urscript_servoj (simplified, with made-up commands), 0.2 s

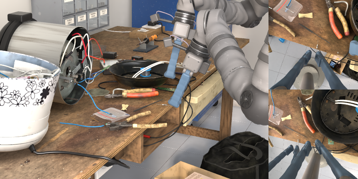R joints 29 32 -51 122 80 -116 92, 422 -87 76, 18 21 -96, 17 -97 -18, 13. L joints 11 11 -55 118 45 -130 101, 381 15 24, 37 0 -93, -1 -100 0, 13. Camera 128 1241 479, 28 -90 -32, -95 -30 0
right: servoj([0.5095, 0.5626, -0.8957, 2.1240, 1.4020, -2.0189, 1.6118])
right: rq_move(228)
left: servoj([0.2001, 0.1931, -0.9562, 2.0651, 0.7787, -2.2657, 1.7653])
left: rq_move(228)

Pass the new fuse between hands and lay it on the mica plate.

right: servoj([0.4815, 0.6348, -0.8385, 2.1602, 1.4121, -1.9254, 1.3781])
left: servoj([0.2109, 0.1862, -0.9768, 2.0369, 0.7573, -2.2275, 1.7608])
